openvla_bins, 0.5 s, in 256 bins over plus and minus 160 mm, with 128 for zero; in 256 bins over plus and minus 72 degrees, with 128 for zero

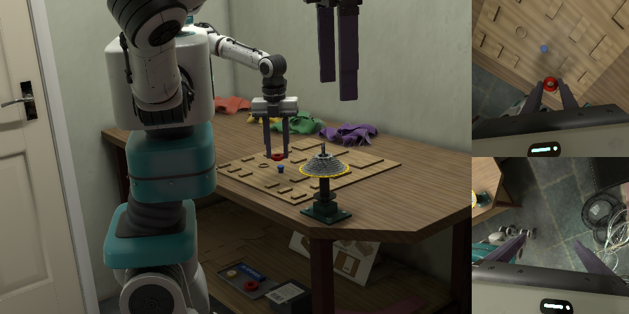R 155 -114 895, 8 95 32, 6 31 -95, 128. L 122 -10 1722, 7 94 32, 98 0 -21, 39. Base. Camera 650, -8 -94 -32

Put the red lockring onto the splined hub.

128 128 128 128 128 128 255 156 102 46 128 122 125 56 128 128 128
